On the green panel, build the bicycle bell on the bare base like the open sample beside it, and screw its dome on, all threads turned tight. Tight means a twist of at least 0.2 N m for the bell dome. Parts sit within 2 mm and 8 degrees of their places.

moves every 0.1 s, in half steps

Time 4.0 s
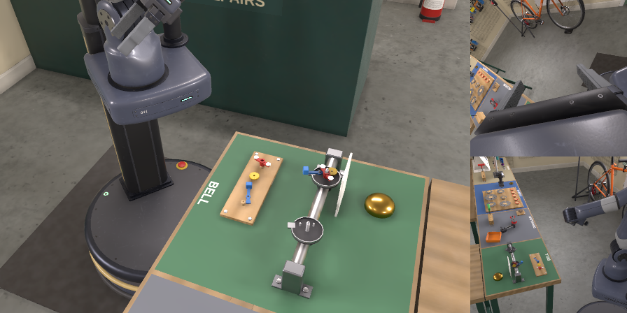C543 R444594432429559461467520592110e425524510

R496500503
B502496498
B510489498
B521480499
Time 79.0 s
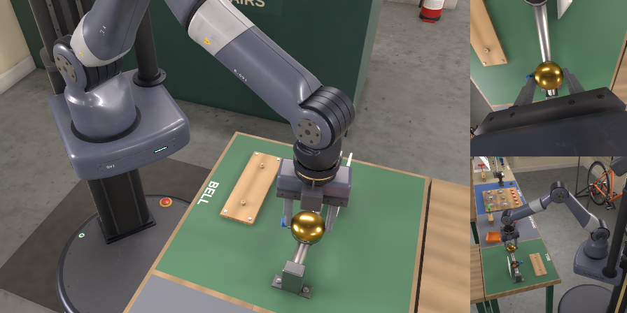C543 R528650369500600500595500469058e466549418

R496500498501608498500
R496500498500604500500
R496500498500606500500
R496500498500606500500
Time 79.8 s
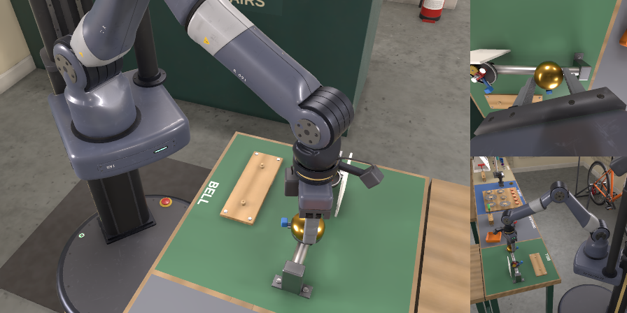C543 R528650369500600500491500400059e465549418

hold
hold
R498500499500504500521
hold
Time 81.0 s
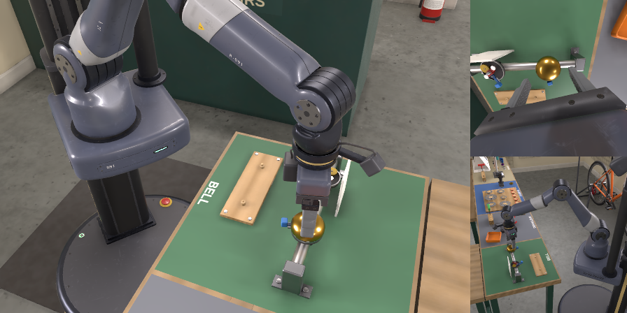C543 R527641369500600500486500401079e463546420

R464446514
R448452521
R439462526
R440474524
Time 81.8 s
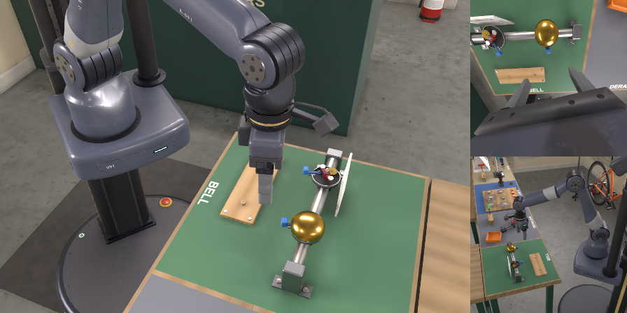C543 R510630375500600500486500401079e448534430

hold
hold
hold
hold
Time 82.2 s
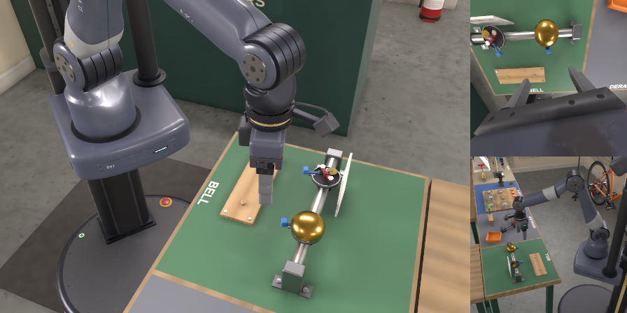C543 R510630375500600500486500401079e448534430

hold
hold
hold
hold
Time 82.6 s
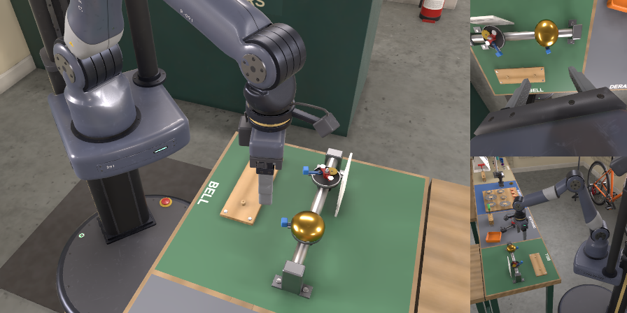C543 R511630375500600500486500401079e448534430

done
